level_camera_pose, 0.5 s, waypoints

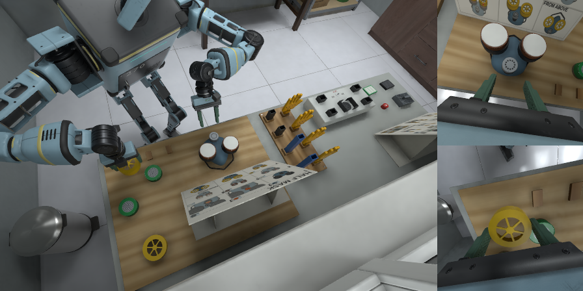R -298 761 273, 1 100 0, 91 0 41, 82. L 19 715 455, 18 85 -49, -93 -1 -35, 58. Base. Camera 839, 7 90 43, 100 -8 0
R426690318501600500591500541082 L505679364518585451407499465058 B500500500

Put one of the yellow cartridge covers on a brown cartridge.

R470678328500600500574500568072 L507683360524573436407499463058
